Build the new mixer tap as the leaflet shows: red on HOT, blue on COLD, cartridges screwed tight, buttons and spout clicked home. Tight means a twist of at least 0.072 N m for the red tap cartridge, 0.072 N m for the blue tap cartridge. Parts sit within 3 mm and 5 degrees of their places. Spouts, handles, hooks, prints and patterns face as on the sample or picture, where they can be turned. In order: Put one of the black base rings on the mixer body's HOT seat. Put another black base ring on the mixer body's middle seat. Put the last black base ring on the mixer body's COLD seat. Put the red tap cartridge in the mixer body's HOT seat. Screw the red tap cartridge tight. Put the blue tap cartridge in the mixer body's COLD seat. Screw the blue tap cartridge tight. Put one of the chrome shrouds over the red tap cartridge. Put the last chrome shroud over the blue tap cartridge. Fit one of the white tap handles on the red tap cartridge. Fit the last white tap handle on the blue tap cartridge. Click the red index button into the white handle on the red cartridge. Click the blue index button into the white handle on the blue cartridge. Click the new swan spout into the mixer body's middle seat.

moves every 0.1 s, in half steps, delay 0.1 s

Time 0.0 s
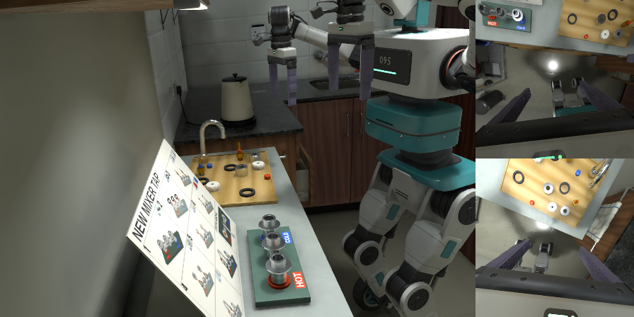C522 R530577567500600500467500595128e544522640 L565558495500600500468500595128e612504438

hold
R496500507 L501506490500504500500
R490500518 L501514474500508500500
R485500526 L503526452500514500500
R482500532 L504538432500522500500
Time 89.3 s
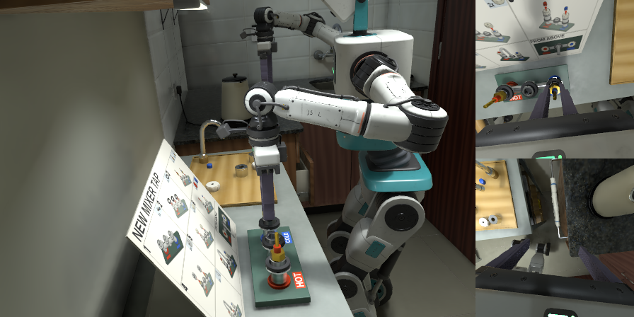C522 R521577636500600500519500598128e576525686 L507611441500600500505500600024e579559424

L504500498500610500500
L503500497498610499500
L503500497498608499500e500502500
L503500497498608499500
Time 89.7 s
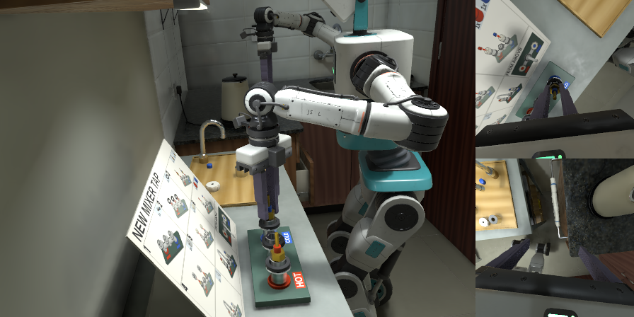C522 R521577636500600500519500598128e576525686 L507611441500600500571500571024e579559424

L503500497497608500500
L503500497499608502500e506502500
L501500496500608500500
L501500496498610499500
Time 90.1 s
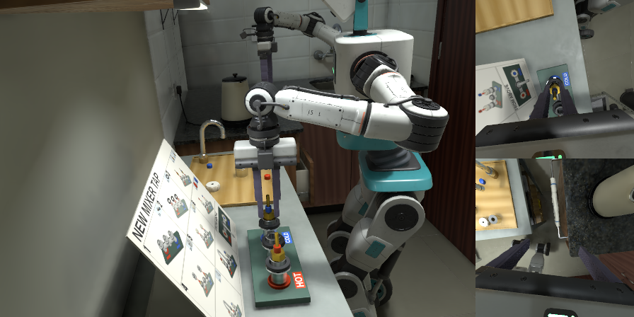C522 R521577636500600500519500598128e576525686 L507612441500600500600500496024e579559424

L501500496499610502500e499506502
L501500496499608502500
L500500497499608502500
L500500497499604502511
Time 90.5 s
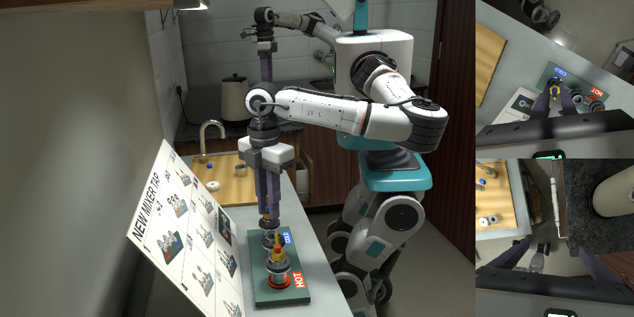C522 R521577636500600500519500598128e576525686 L508612441500600500556500417024e579559424

L500500497499584502500
L500500497499554502500e499506502
L500500497500506500500
L500500500500462500500
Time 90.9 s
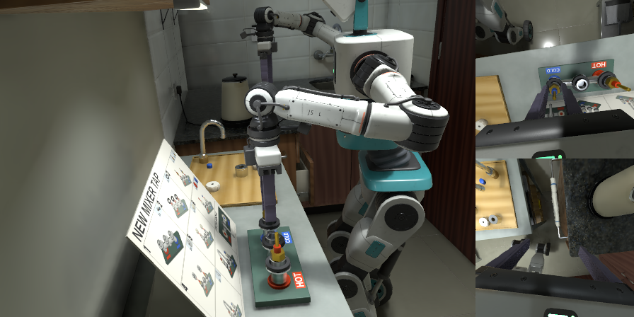C522 R521577636500600500519500598128e576525686 L508612441500600500508500400035e579559424

L500500500500426500500
L500500500499402502500
L500500500500392500500e500502500
L500500500500390500500
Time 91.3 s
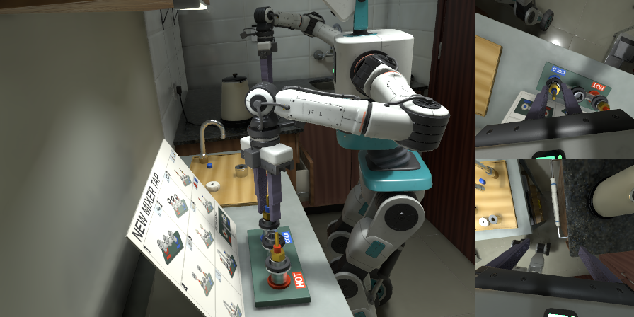C522 R521577636500600500519500598128e576525686 L508612440500600500563500422035e580559424

L500498500500390500500e496506502
L500500500500392500500
L500500500500392500500
L500500500500390500500
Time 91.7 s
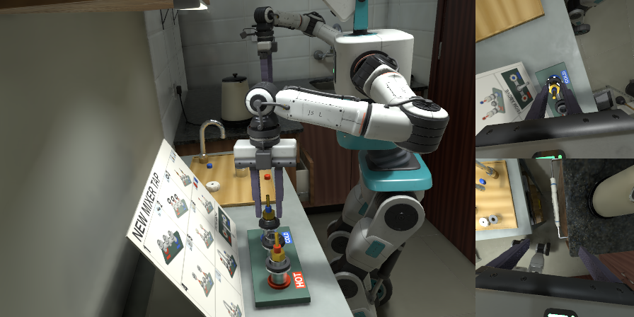C522 R521577636500600500519500598128e576525686 L508612440500600500600500494035e579559424

L500500500500390500500e500504500
L500500500500392500500
L500500500500392500500
L500500500500392500500e500502500
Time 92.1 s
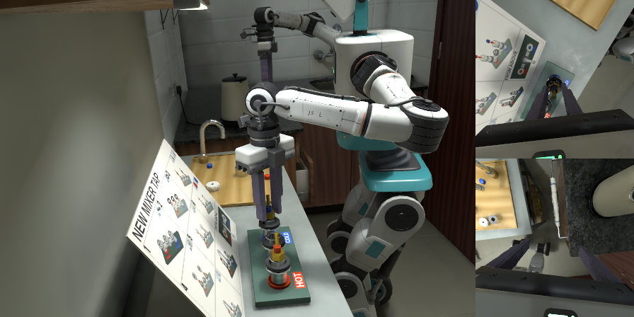C522 R521577636500600500519500598128e576525686 L508612440500600500572500570035e579559424

L500500500500392500500
L500500500500390500500
L500500500500390500500e500500500
L500500500502392501500
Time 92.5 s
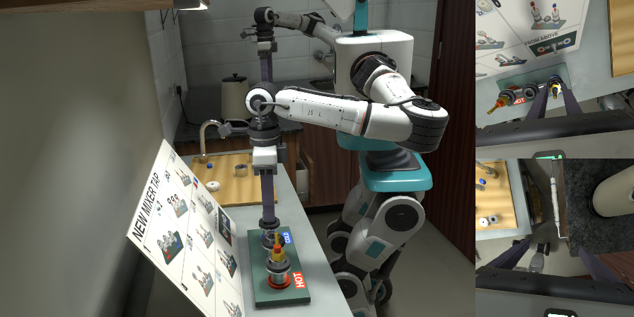C522 R521577636500600500519500598128e576526686 L508612440500600499497501600035e579559424

L500500500502392501500
L500500500501390498500e500504500
L499500502500390500500
L499500502500392500500
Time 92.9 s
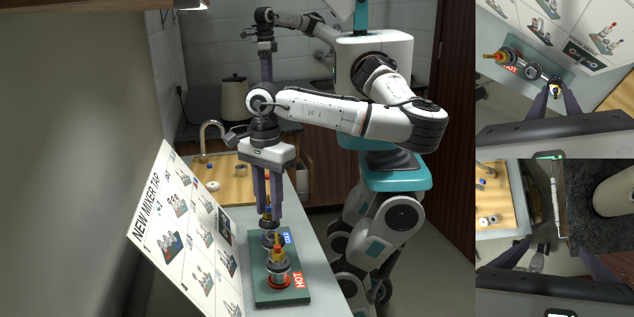C522 R521577636500600500519500598128e576525686 L508611440500600500424500565035e579560424

L500500500500392500500e500502500
L500500500500392500500
L500500500500398500500
L500500500502410501486e499504502
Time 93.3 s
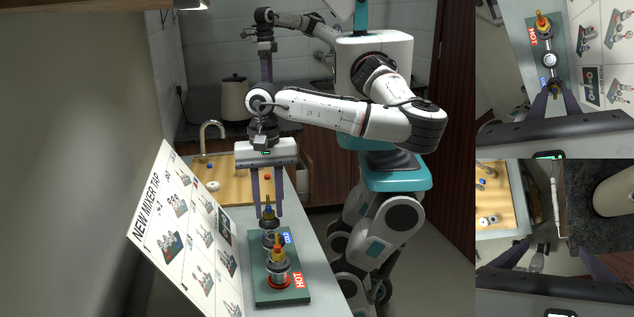C522 R521577636500600500519500598128e576526686 L508612441500600500400500499035e579560424

L500500500502428501500
L500500500500446500500
L500500500500470500500
hold
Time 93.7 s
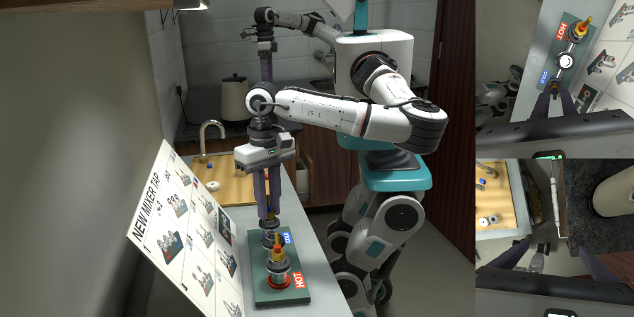C522 R521577636500600500519500598128e576525686 L507611440500600500416500445024e579560424

hold
L500500500500502500496
hold
hold
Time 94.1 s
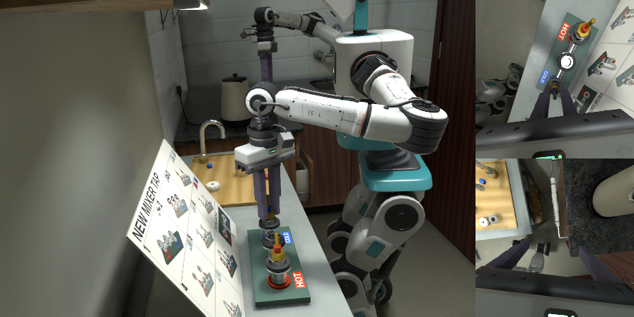C522 R521577636500600500519500598128e576525686 L507611440500600500418500442024e579560424

L500500500500514500500
L500500500500536500500
L500500500500568500500
L500500500500594500500e500502500
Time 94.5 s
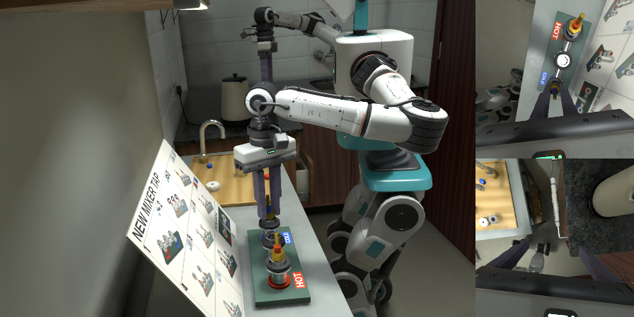C522 R521577636500600500519500598128e576525686 L507611440500600500412500453024e579560424

L500500500500606500500
L500500500500608500500
L502500501500608500500e503502500
L503500500500608500500
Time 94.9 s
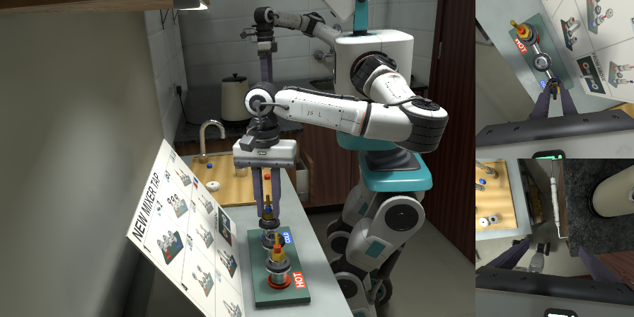C522 R521577636500600500519500598128e576525686 L507612440500600500407500537024e579559424

L503500500500610500500
L503500500500610500500e503504500
L503500500500608500500
L503500500500608500500
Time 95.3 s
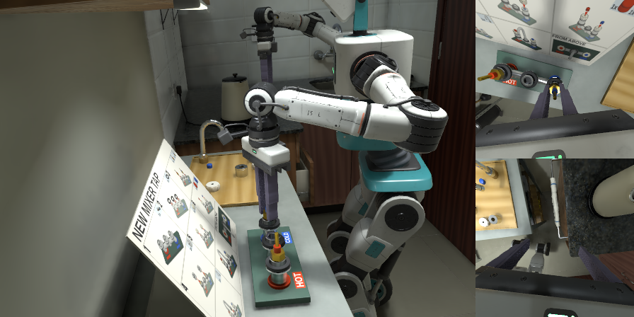C522 R521577636500600500519500598128e576525686 L507612441500600500465500594024e579559424

L503500500500610500500e503500500
L504500498500610500500
L503500497500608500500
L503500497497608500500e503502500
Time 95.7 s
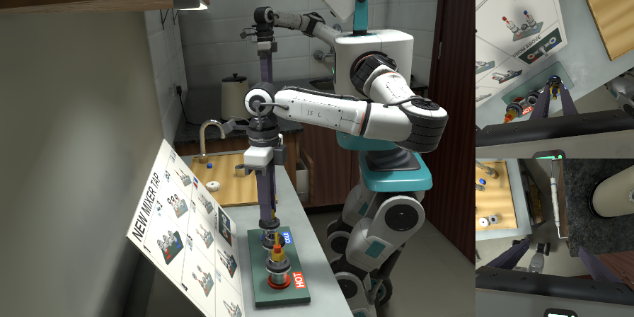C522 R521577636500600500519500598128e576525686 L507612441500600500546500589024e579559424

L503500497497608500500
L503500497500610500500
L503500497500610500500e499506502
L503500497497608500500
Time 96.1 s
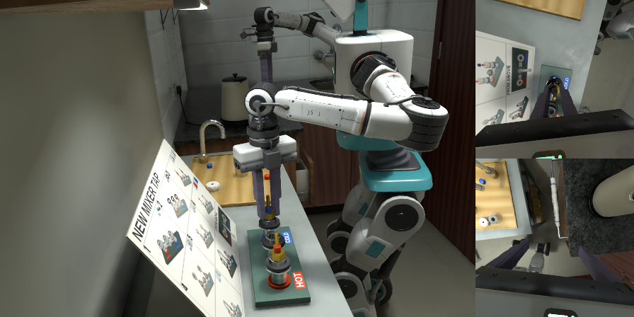C522 R521577636500600500519500598128e576525686 L507612441500600501597500526024e579559424

L501500496497608500500
L501500496500608500500
L501500496500608500500e500502500
L501500496497610500500
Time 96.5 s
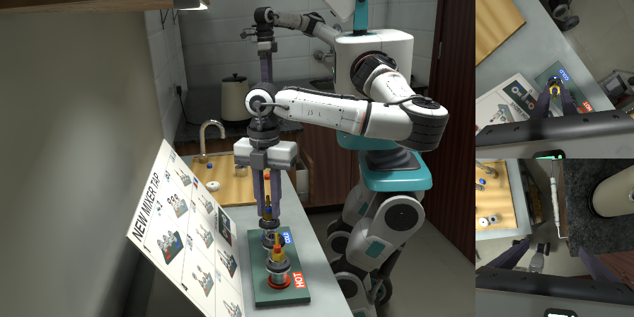C522 R521577636500600500519500598128e576525686 L507612441500600501585500447024e579559424

L500500497499610502500
L500500497499604502511e499504502
L500500497499582502500
L500500497500552500500
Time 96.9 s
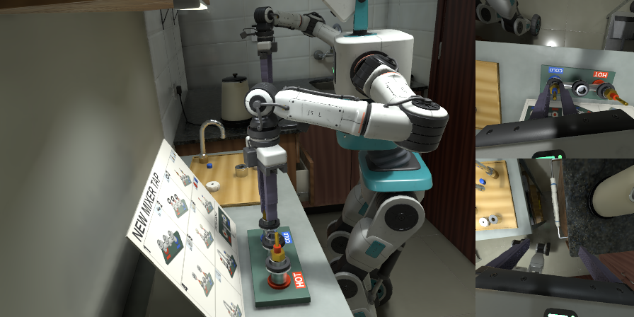C522 R521577636500600500519500598128e576525686 L508612441500600500521500402024e579559424

L500500497500506500500
L500500497499460502500
L500500500500424500500
L500500500500402500500
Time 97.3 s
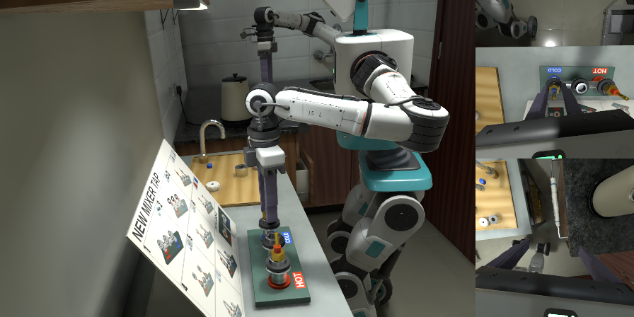C522 R521577636500600500519500598128e576525686 L508612440500600500528500404035e580559424

L500500500500394500500e500502500
L500500500500392500500
L500500500500390500500e496506502
L499500502500390500500
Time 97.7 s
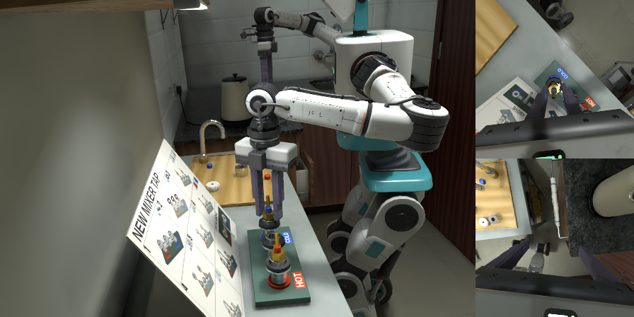C522 R521577636500600500519500598128e576526686 L508612440500600500589500454035e580559424

L500500500500390500500
L500500500500392500500
L500500500500392500500e500502500
L500500500500392500500
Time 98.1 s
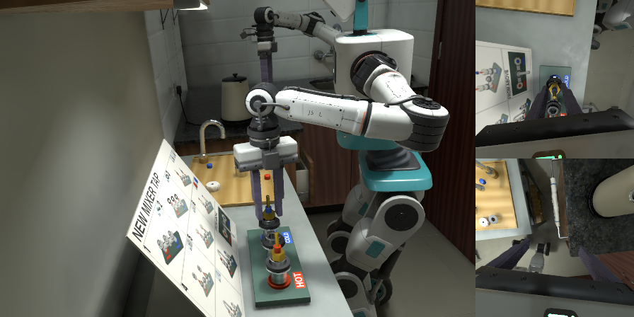C522 R521577636500600500519500598128e576525686 L507612440500600500594500535035e580559424

L500500500500390500500e500502500
L500500500500390500500
L500500500500392500500e500502500
L500500500500392500500
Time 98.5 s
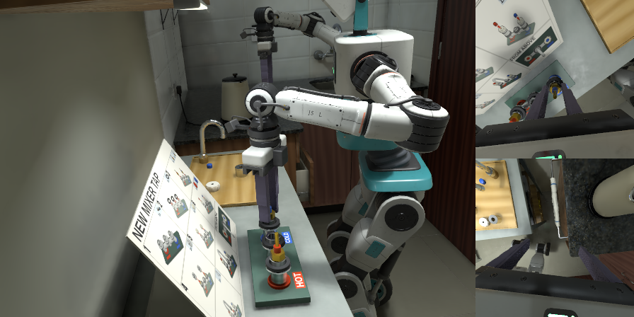C522 R521577636500600500519500598128e576525686 L507612440500600500547500588035e579559424

L500500500500390500500e500502500
L500500500500390500500
L500500500502392501500e499506502
L500500500502392501500
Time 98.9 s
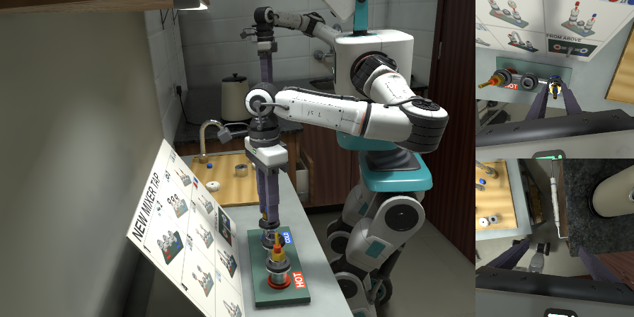C522 R521577636500600500519500598128e576525686 L507612440500600499466501594035e579559424

L500500500500392500500
L502500501501390498500
L500500500500390500500e503506500
L500500500500392500500
